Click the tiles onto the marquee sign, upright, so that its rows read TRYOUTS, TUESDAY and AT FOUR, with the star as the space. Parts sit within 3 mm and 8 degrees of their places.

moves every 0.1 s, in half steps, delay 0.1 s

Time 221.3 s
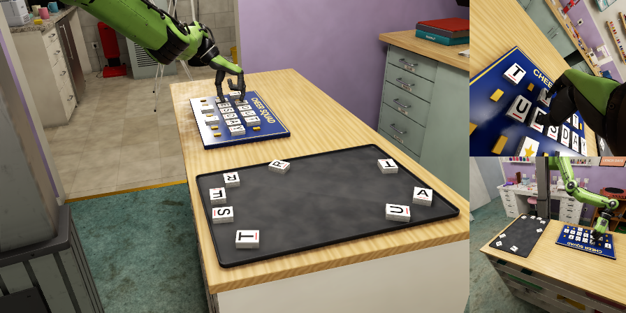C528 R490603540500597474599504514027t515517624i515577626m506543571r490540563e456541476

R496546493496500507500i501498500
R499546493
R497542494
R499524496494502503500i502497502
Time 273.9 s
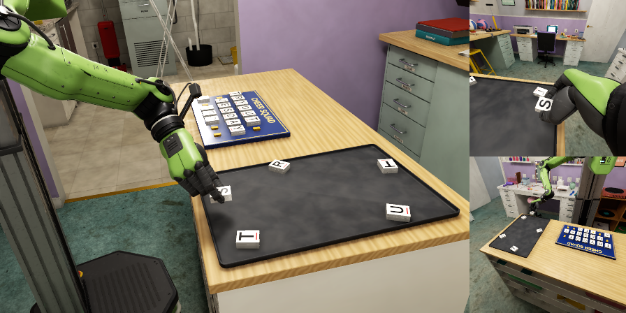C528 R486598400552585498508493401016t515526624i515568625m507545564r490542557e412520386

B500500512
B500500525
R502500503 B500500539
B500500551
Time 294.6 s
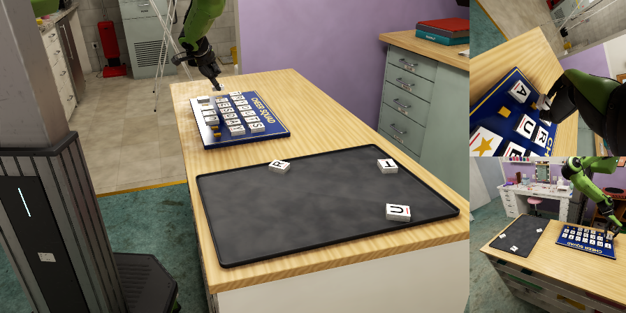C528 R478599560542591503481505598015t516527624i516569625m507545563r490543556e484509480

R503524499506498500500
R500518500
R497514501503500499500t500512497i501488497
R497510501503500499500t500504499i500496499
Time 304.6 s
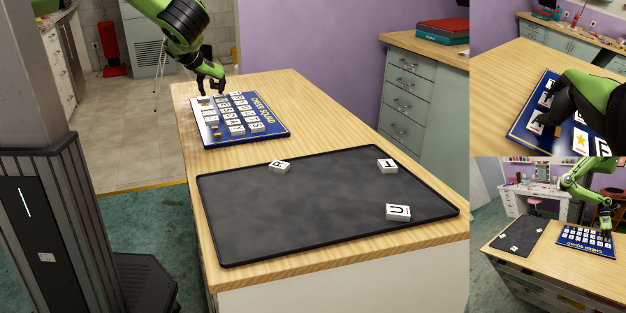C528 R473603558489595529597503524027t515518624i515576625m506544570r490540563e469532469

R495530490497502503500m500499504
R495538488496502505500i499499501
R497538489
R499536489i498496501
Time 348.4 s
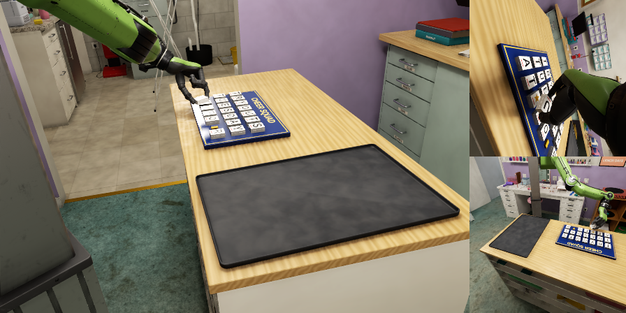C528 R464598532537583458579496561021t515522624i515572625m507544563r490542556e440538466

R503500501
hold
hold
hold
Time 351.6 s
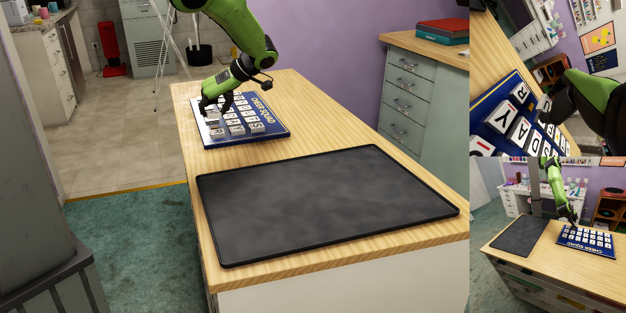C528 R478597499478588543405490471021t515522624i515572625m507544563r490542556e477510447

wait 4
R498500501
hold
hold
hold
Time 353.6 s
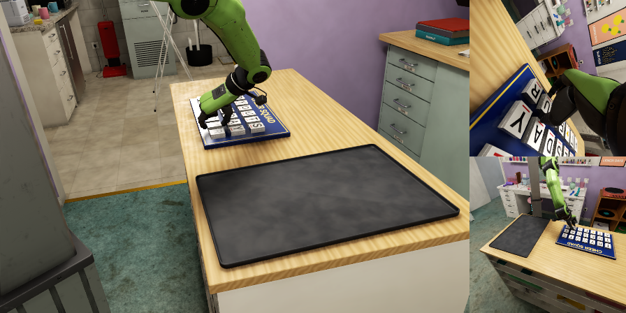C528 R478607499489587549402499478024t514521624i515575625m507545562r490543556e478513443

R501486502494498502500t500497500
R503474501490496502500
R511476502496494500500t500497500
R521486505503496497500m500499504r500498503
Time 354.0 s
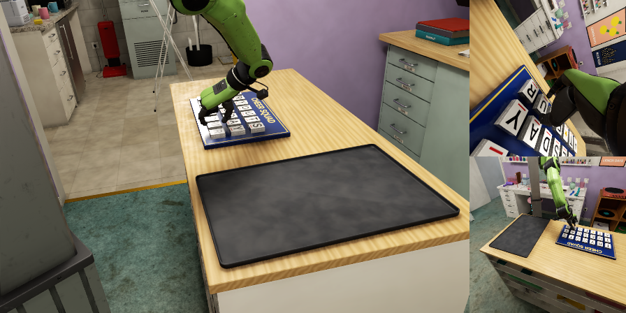C528 R479603499487589545403498476026t514519624i515575625m507545562r490543556e478510446

R528494506507498491500m500498507r500499505
R529500504506500487500m500499508r500499506
R520510503504502488500i500501500m500500507r500499506
R509518501502504489500m500500505r500499505
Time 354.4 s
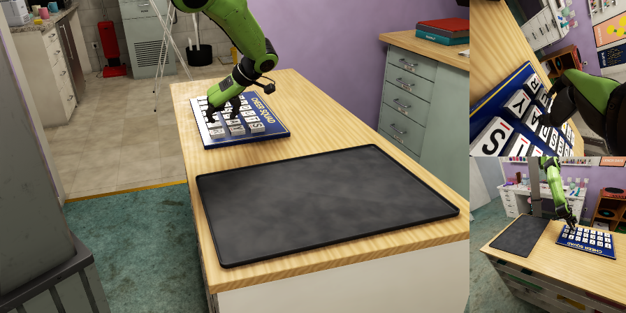C528 R485603500492587548403505475026t514518624i515575625m507543570r490542561e478510446

R504518499503504490500t501500501r500499504
R504522500503504492500
R505524502i502501501
R505520502i502501502
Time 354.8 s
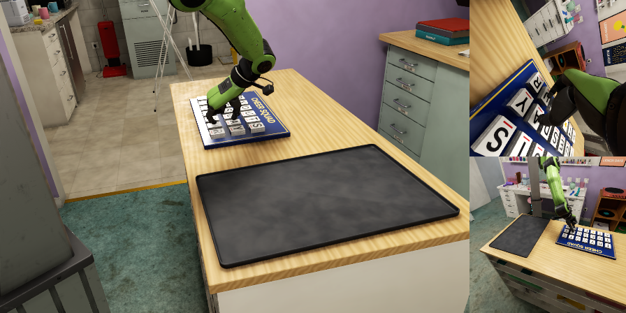C528 R485604500496587550403509477027t515518625i514575624m507543574r490540566e478510445

R503510503497500499500
R501498504495498504500
R500478504494494507500i503501502
R500462504492492507500i502501501
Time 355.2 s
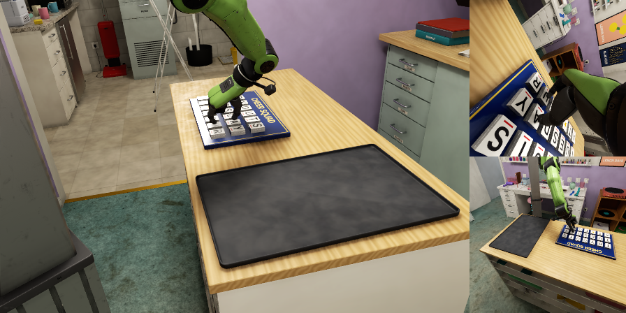C528 R485602500491588547403504475027t515518625i516576626m507543574r490540566e478510446

R500466500495494504500i500500499
Ri499499499
hold
hold
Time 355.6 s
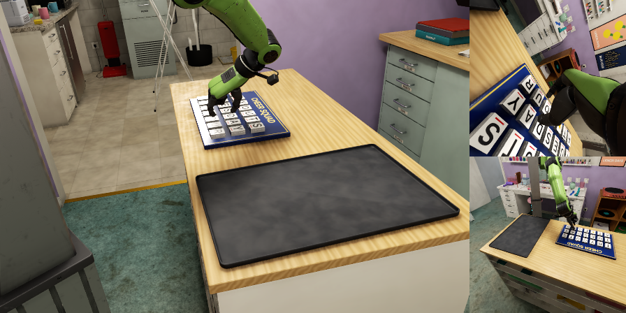C528 R485598500488589545404502472027t515518625i516576626m507543574r490540566e477508448

hold
hold
R497498499500500500500
R497500499
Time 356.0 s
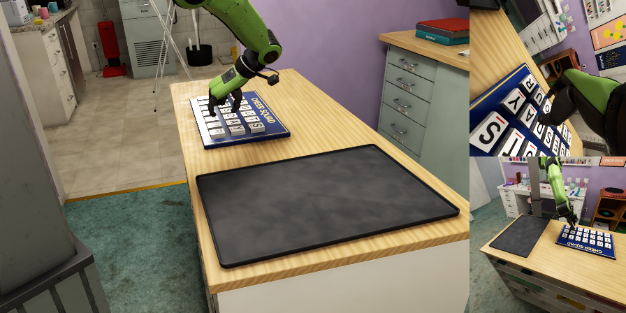C528 R485598500488589545404502472027t515518625i515575626m507543574r490540566e477508448

hold
hold
hold
hold
R477474519500490504500t500492500i499508500
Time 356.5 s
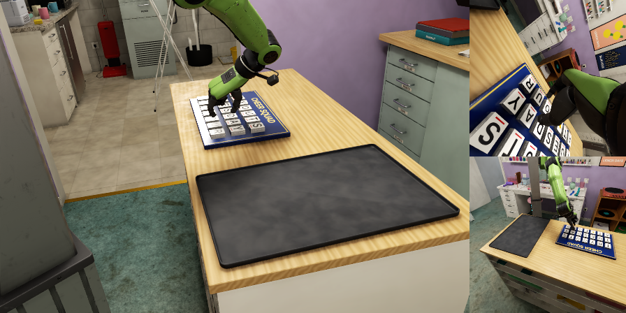C528 R485598500488589545404501472027t515518625i515575626m507543574r490540566e477508448

R456452536502480510500t500484500i499516500
R446448533501476513500t500479500i500521500
R447458512497478514500
R453474479491480521500
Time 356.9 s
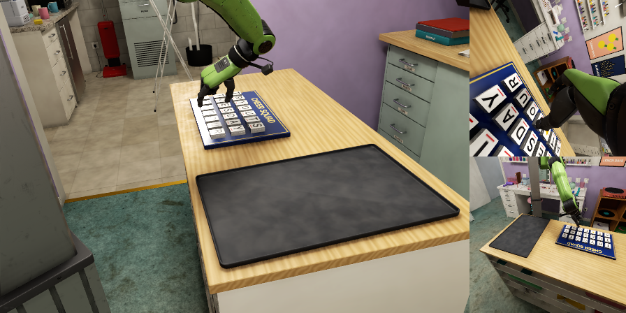C528 R477590506478587543408496461049t515503625i515591626m507543574r490540566e475505453

R459484454488484524500
R463480459487482522500
R458464475489478521500
R454456486489476521500
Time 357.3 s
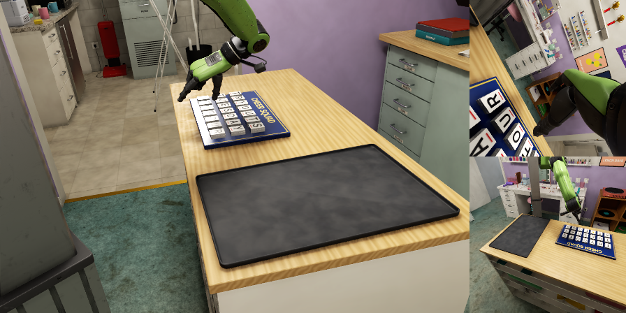C528 R467584499457585530418477448060t515495625i515598626m507543574r490540566e474504455

R454452488491476521500
R460452485490476519500
R466454485490478519500
R479470491494486511500
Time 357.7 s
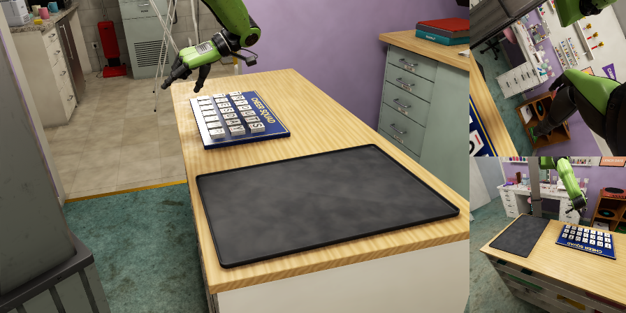C528 R458576496442580517431463438060t515495625i515598626m507543574r490540566e472502458

hold
hold
R499500498
hold
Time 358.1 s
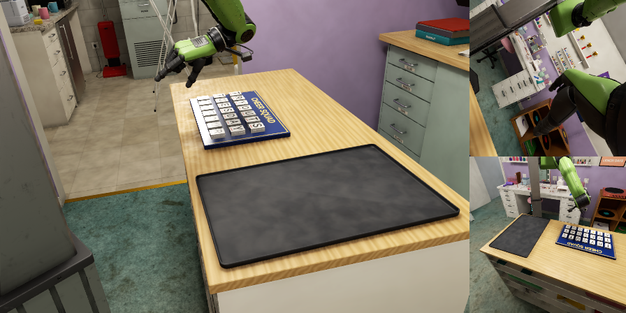C528 R455572494438578511436458435060t515495625i515598626m507543574r490540566e472500459

hold
hold
hold
hold
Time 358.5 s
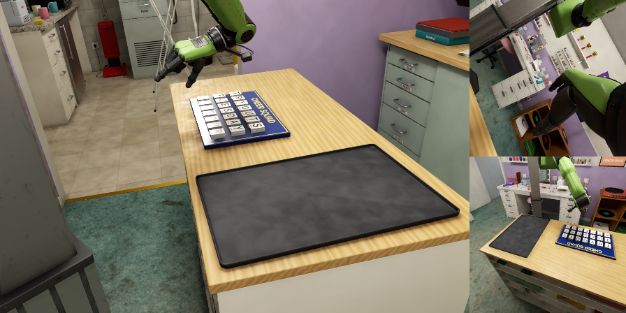C528 R455572494438577511436458435060t515495625i515598626m507543574r490540566e472500459

hold
hold
hold
hold
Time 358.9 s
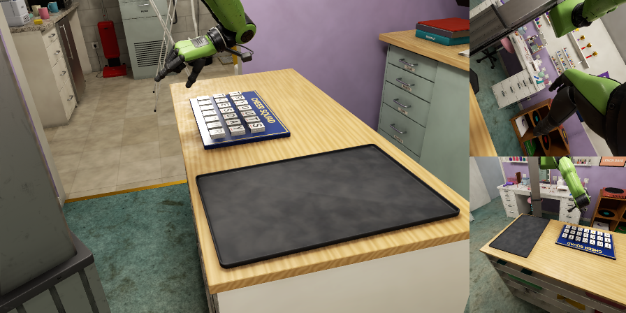C528 R455572494438577511436458435060t515495625i515598626m507543574r490540566e472500459

done
